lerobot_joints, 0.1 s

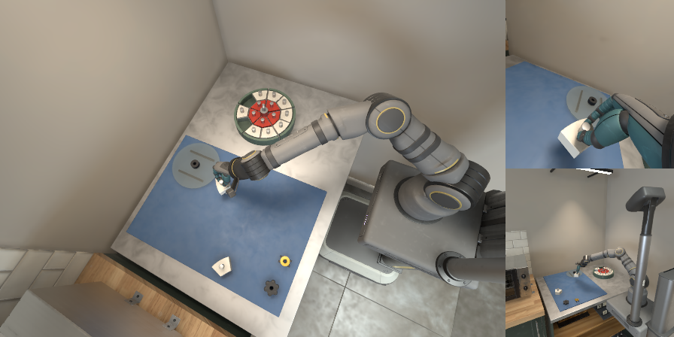R joints 15 57 54 78 -85 40 91, 644 200 107, 10 33 -94, 96 -29 0, 3, tips 12 28 105, 13 51 105, 6 37 56. Torso joints 581. Base. Camera 374 345 855, 24 -28 -93, -90 -43 -10
{"j1.pos": 14.7, "j2.pos": 56.6, "j3.pos": 54.5, "j4.pos": 78.0, "j5.pos": -84.7, "j6.pos": 40.1, "j7.pos": 91.1, "grip.pos": 4, "thumb_x.pos": 12.2, "thumb_y.pos": 28.2, "thumb_z.pos": 104.9, "index_x.pos": 12.9, "index_y.pos": 51.2, "index_z.pos": 105.4, "middle_x.pos": 5.7, "middle_y.pos": 36.9, "middle_z.pos": 55.6, "t1.pos": 580.8, "forward.pos": 0.0, "left.pos": 0.0, "turn_left.pos": 0.0}

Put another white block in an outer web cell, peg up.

{"j1.pos": 26.2, "j2.pos": 58.0, "j3.pos": 58.3, "j4.pos": 78.8, "j5.pos": -78.4, "j6.pos": 35.0, "j7.pos": 73.7, "grip.pos": 0, "thumb_x.pos": 13.5, "thumb_y.pos": 35.3, "thumb_z.pos": 102.6, "index_x.pos": 13.9, "index_y.pos": 44.3, "index_z.pos": 103.4, "middle_x.pos": 5.7, "middle_y.pos": 36.8, "middle_z.pos": 55.5, "t1.pos": 580.5, "forward.pos": 0.0, "left.pos": 0.0, "turn_left.pos": 0.0}
